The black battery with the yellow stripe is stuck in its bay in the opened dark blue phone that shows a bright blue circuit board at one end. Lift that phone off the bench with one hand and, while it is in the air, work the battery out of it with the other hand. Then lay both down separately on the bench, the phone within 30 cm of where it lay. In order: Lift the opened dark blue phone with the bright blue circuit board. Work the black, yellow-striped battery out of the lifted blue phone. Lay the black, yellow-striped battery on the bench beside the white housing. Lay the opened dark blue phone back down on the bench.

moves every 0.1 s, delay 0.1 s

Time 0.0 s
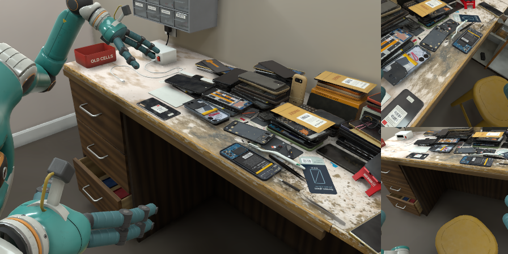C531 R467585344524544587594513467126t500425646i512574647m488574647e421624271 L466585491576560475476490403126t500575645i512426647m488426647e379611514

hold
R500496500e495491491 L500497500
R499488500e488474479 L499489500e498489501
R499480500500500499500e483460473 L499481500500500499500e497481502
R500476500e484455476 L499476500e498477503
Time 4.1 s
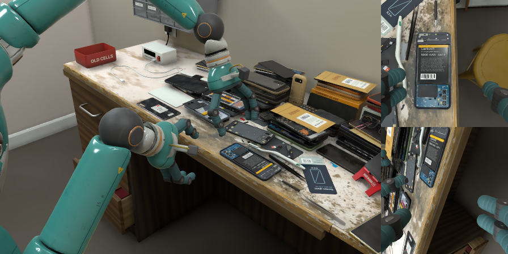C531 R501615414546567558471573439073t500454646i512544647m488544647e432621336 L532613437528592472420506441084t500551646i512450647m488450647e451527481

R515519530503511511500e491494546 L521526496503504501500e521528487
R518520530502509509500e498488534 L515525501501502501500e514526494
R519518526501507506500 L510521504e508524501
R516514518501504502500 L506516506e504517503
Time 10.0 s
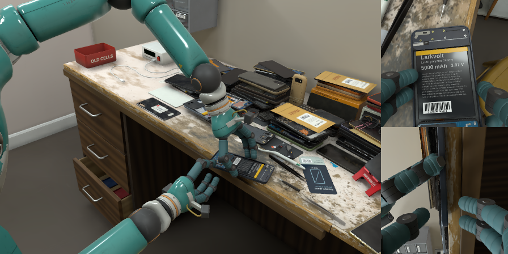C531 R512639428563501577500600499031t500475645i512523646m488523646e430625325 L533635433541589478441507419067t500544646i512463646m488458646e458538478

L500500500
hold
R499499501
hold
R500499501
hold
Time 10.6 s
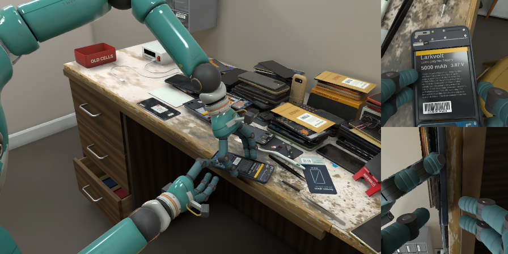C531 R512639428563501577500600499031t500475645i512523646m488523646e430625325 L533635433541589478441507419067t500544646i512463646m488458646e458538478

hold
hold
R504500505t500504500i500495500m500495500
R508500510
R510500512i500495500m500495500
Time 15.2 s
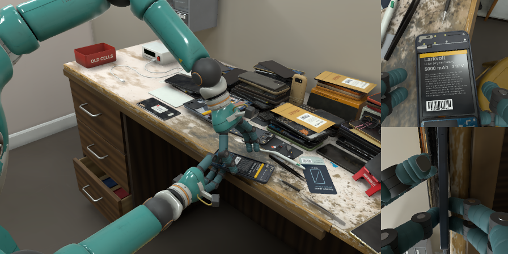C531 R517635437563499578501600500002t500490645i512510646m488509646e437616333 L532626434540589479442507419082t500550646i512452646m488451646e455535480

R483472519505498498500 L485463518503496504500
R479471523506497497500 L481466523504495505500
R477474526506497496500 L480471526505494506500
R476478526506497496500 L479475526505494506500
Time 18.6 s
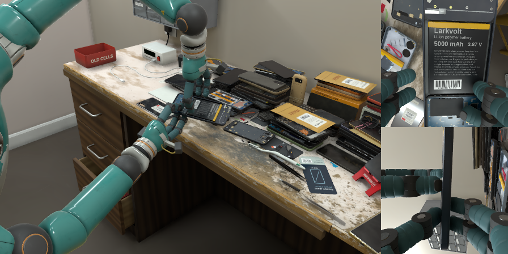C531 R492614464553474581510597524002t500491644i512511646m488509646e430618349 L504607467506598521461521410063t500540646i512461646m488461647e441526493

L500499499
hold
hold
Rt500522488
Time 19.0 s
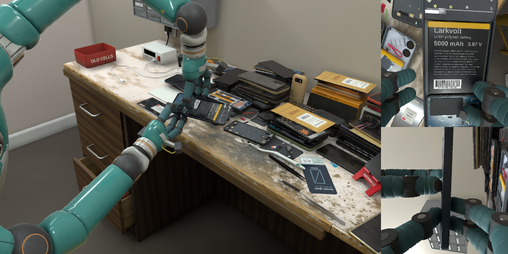C531 R492614464553474581511597524002t500490645i512510646m488509646e430618349 L504607466506598521461522411062t500540646i512461646m488461647e441526493

hold
L499500499501500501500
L499500498
L499501498
L500502500
L500502502
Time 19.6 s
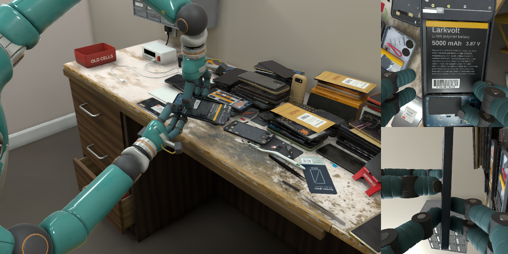C531 R492614464553474581510597524002t500491645i512511646m488509646e430618349 L503607466505597522461522411062t500540646i512461646m488461647e441525492

L501501503
hold
L501501502501501500500
L503501500502506502500
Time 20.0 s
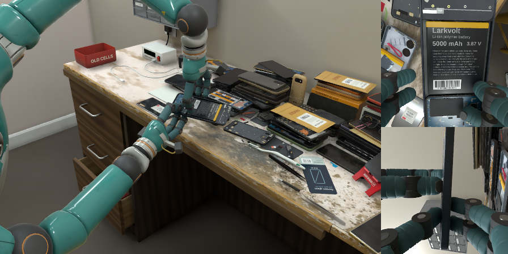C531 R492614464553474581510597524002t500491645i512511646m488509646e430618349 L504607467505597522461522411063t500541646i512461646m488461647e441525493

Ri500478489 L505501498502511503500
L505500497503514504500
L505500497503515504500t500497500
L505500496503515503500t500496499
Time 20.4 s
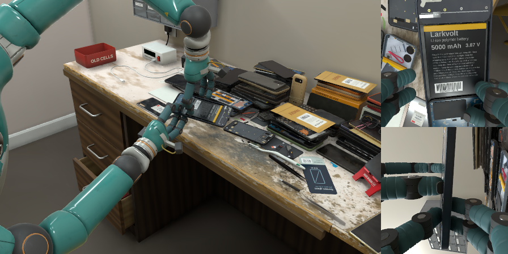C531 R492614464553474581510597524002t500490645i512511646m488509646e430618349 L505607466504597524445522419065t500543646i512461646m488461647e444525489

L505500496503514503500t500495499
L504500498502510502500t500493499
L503500500501505501500
L502500501501502500500t500491500
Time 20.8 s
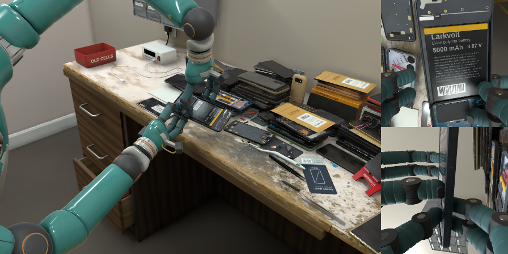C531 R493613464554474580510596524002t500490645i512510646m488509647e430618350 L507608464504597526432521430067t500545645i512461646m488461647e445524487

Lt500490499
Lt500496500i500503500m500503500
Lt500499500i500512500m500512500
L501499501m500512500
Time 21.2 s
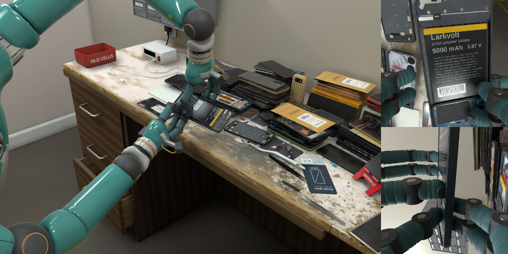C531 R493613464554474580510596524002t500491645i512510646m488509647e430618350 L507608464504596526432522430065t500546645i512464647m488464647e445524487

Rt500521489m500481490 Lt500496500i500499500m500499500
Lt500492500i500497500m500497500
Lt500487499i500500499m500500499
Lt500486499i500504499m500504499
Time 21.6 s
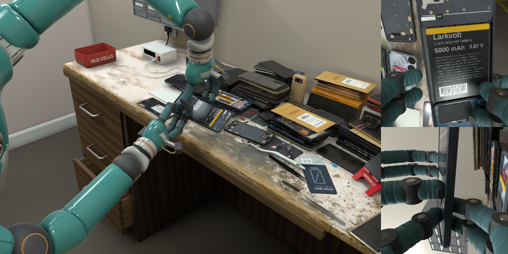C531 R493613464554474580510596524002t500490645i512510646m488508647e430618350 L507608464504596526432522430062t500546645i512467646m488467647e445524487

Lm500504499
hold
Lt500488499
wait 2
Lt500485498i500503499m500502499
Lt500476496i500510498m500509498
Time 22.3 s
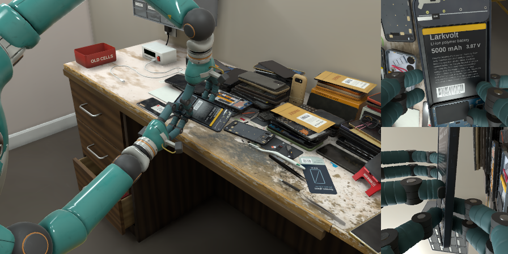C531 R493613464554474580510596524002t500490645i512510646m488508647e430618350 L506608464504596526432522429056t500544645i512470646m488471646e445524487

Lt500472494i500513497m500512497
hold
hold
L502496500502501501500
L503493499504500502500
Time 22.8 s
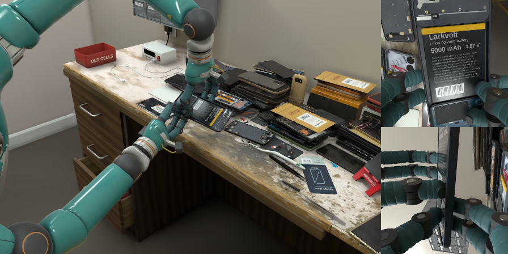C531 R493613464554474580511596525002t500490645i512510646m488508647e430618350 L506608464503596527433521429054t500543645i512470646m488473645e446524486

L503494499
Ri500480490m500481489
hold
hold
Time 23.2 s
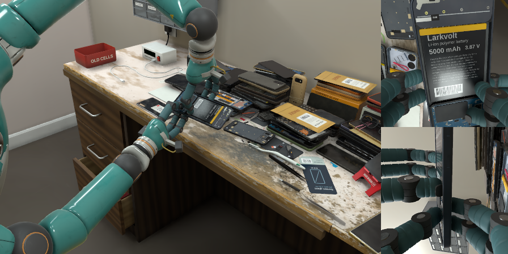C531 R493613464554473580511596525002t500490645i512509645m488508647e430618350 L507607464501596529433522429053t500542645i512470645m488474645e447524485

L502497500
hold
R500500500500500500500 L500500500500500500500
hold
Li500513497
Lt500475495
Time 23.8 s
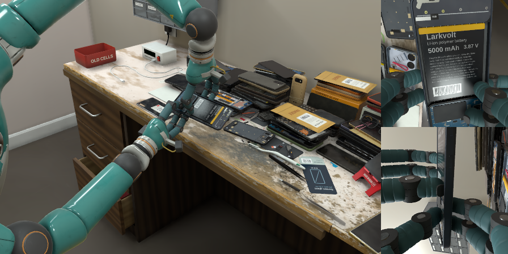C531 R493612464554473580511596525002t500490645i512510645m488508647e430618350 L506607463501596529434522429053t500541645i512469646m488472645e447524485

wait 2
Ri500481491m500480488 L500498502500497498500t500478496i500511498m500508498
L498495503499492496500t500488499i500502500m500499500
L496494504498488494500t500498500i500493501m500490501
L495494503498486494500t500502501i500491501m500488501
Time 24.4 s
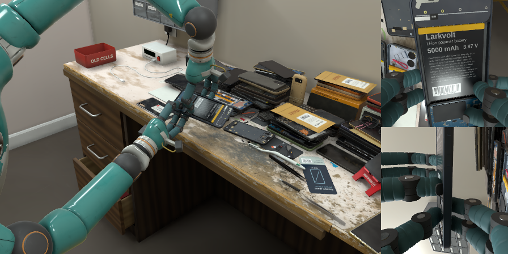C531 R493612464554473580511596525002t500490645i512510646m488508646e430618350 L506606464503596528441524423054t500539645i512467646m488470646e444523487

L494494500498486494500t500503500i500492500m500489500
Ri500480491m500482490 L494494499498488494500i500495500m500494500
L499495497496494493500i500498500m500498500
L507497494493501490500
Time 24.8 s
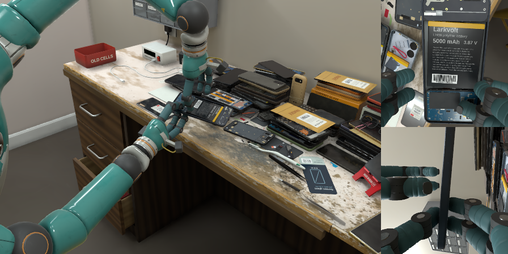C531 R493613464554474580511596525002t500489645i512510646m488507645e430618350 L504603464509597524459525412066t500542645i512459647m488459646e440523492

L512499493491504488500
L513499493490505488500
L510499495493504491500
L505500497
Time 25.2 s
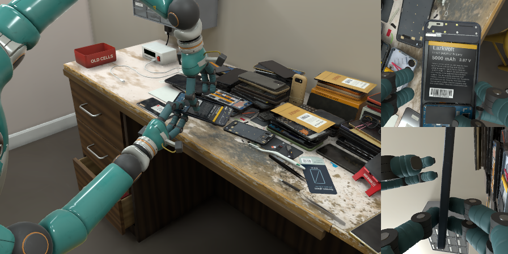C531 R493613464554474580511596525002t500489645i512510646m488507645e430618350 L509602462525596511458521412067t500542645i512459647m488459646e436526498

R500499500 L501500499499501499500
hold
Lt500499500i500501500m500501500
R500499500499500499500 L500499499499499499500t500495500i500505500m500505500
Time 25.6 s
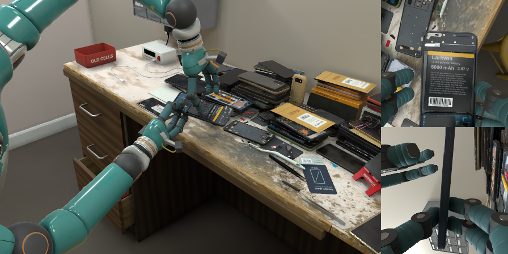C531 R493613464554474580511596525002t500489645i512510646m488507645e430618350 L510602461526596510457521412066t500542645i512459647m488459646e436527499

R501499499498501497500 L501497498498498498500
R502499498496502495500 L501493498495495495500t500495500i500505500m500505500
R504499498494502494500 L501490497492492493500i500502500m500502500
R504498498492503492500 L501489497490490492500t500491499i500507499m500507499
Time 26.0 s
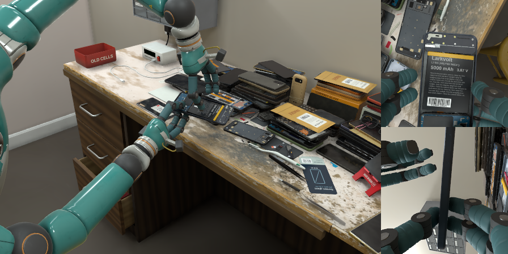C531 R494612463554475581517597519002t500489645i512510646m488507645e430618350 L510600460532594505465517408056t500537645i512464647m488464646e433528502

R505497498492503491500 L502489497489490491500t500497500i500503500m500503500
R505498498492503491500 L501490497488490491500t500492499i500507499m500507499
R506498497491503491500t500523487m500483491 L501490498488489492500t500503500i500498500m500499500
R505498497491503491500 L501490499488489492500
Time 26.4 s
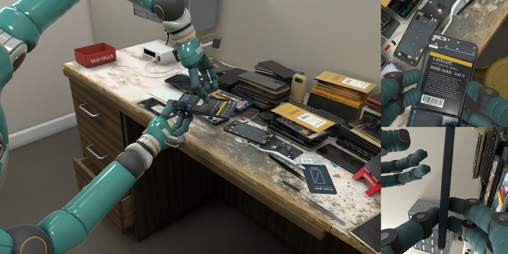C531 R496612462554478581529596507002t500489645i512510646m488507645e429619349 L511595459543590497480506402044t500530645i512469646m488469646e427535509

R504497497491503491500 L500491499487490493500t500505501m500497501
R504498498492504491500 L499493499486490493500m500498501
R505498498492504491500 L500493500486490494500
R505498498491503491500 L500493500485491494500
